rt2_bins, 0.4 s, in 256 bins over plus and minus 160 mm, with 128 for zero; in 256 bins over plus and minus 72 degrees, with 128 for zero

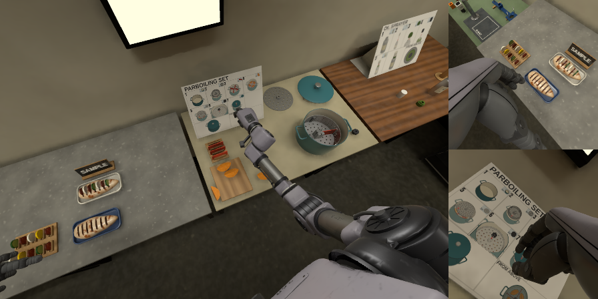R 580 -379 178, 52 -15 -84, 84 -10 54, 14, tips 15 33 124, 22 61 125, 5 61 125, -11 40 66, -27 38 60. L 426 384 446, 3 -51 -86, -47 -77 44, 96, tips 15 12 123, 26 -105 124, 5 -106 125, -16 -106 122, -40 -102 103. Base. Head -35 66. Camera 209 -34 933, 33 -23 -91, -57 -82 0

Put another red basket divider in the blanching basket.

0 129 172 115 134 148 126 219 128 128 128 128 128 128 128 128 128 128 128 128 128 128 128 128 128 128 128 128 128 0 128 128 128 128 128 128 128 128 128 128 128 128 128 128 128 128 128 128 128 128
